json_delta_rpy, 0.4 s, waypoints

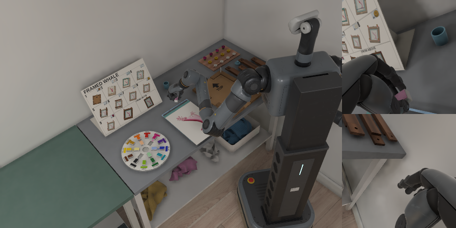R 292 -171 819, 1 1 -100, 92 -39 1, 96, tips 17 -13 122, 29 106 123, 6 107 125, -18 107 121. L 420 545 866, 0 -1 -100, -34 -94 0, 15, tips 17 -31 123, 25 -62 125, 6 -63 124, -13 -40 60. Base. Camera -1047 619 2252, 69 -1 -72, -12 -99 -10

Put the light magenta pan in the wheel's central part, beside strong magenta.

{"right": {"position": {"x": 0.0, "y": -0.9, "z": 0.0}, "thumb": {"thumb_x": 0.0, "thumb_y": 0.1, "thumb_z": 0.0}}, "left": {"position": {"x": -83.5, "y": 56.5, "z": 11.8}, "rotation": {"roll": -0.1, "pitch": 0.5, "yaw": -5.6}, "grip": 0.00, "thumb": {"thumb_x": 2.2, "thumb_y": -15.5, "thumb_z": -4.8}, "index": {"index_x": -1.0, "index_y": 8.5, "index_z": -2.6}, "middle": {"middle_x": 0.0, "middle_y": 6.3, "middle_z": -2.5}, "ring": {"ring_x": -0.1, "ring_y": -1.8, "ring_z": -3.5}}}
